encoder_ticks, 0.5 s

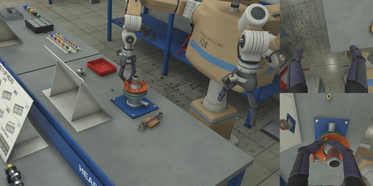R joints 105 30 -116 99 -69 9 -31, 401 -248 139, 0 0 -100, -99 -16 0, 8, tips 0 -13 146, 0 12 146. L joints -24 147 24 90 -76 50 -149, 372 427 382, 0 0 -100, 0 -100 0, 126, tips 0 75 146, 0 -74 147. Torso joints 604. Base. Camera 1099 991 961, -45 -72 -53, -86 50 6
3237,2388,725,3177,1263,2152,1696,8,0,-13,146,0,12,146,1779,3715,2322,3067,1187,2614,352,126,0,75,146,0,-74,147,604,0,0,2048

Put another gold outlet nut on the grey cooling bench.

3280,2397,708,3163,1256,2195,1553,0,0,-2,141,0,-2,140,1778,3716,2322,3065,1187,2615,351,126,0,75,146,0,-74,147,603,0,0,2048
